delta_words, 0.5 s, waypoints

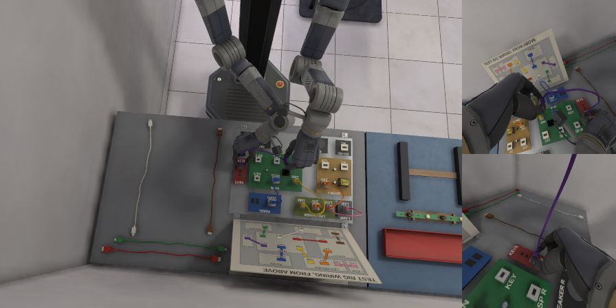R 47 1158 254, -9 89 -45, -99 -11 -1, 5, tips 18 33 124, 15 62 126, 6 45 62, -10 43 56, -22 42 51. L 176 941 215, -25 97 0, 1 0 100, 2, tips 15 -35 124, 16 -60 125, 7 -45 63, -10 -43 56, -22 -42 51. Base. Camera 1206, 1 97 24, 100 -1 0

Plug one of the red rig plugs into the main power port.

R left 5 up 84 away 2 tipnear 1 ccw 6 tipright 1 open 12t499491500i500509499m500499510r500497507l501498505 L left 1 ccw 1 close 2t500491497i501509497m500500500r500500500l500501500 B500500500
